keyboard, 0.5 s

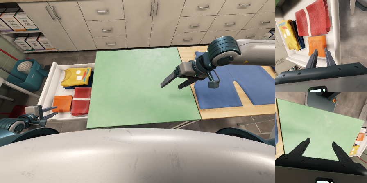R 180 486 279, -34 94 6, -94 -33 -8, 100. L -553 691 207, -4 84 54, 6 54 -84, 30. Base. Head 0 63. Camera 1466, 0 89 45, 100 0 0

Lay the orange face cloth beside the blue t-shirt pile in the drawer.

L> d1 r31 s1 k3
